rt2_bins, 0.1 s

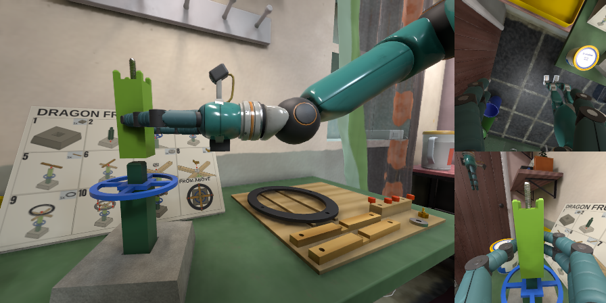R 457 -126 247, 60 80 0, 80 -60 1, 30, tips 0 -23 144, 12 24 146, -12 24 146. L 444 417 426, 0 0 -100, 0 -100 0, 126, tips 0 75 145, 12 -74 147, -12 -74 147. Base. Head -40 6. Camera 178 -59 228, 76 -64 -11, -64 -76 0

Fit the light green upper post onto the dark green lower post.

0 128 128 128 128 128 128 224 128 128 128 128 128 128 128 128 128 128 128 128 128 128 128 0 128 128 128 128 128 128 128 128 128 128 128 128 128 128
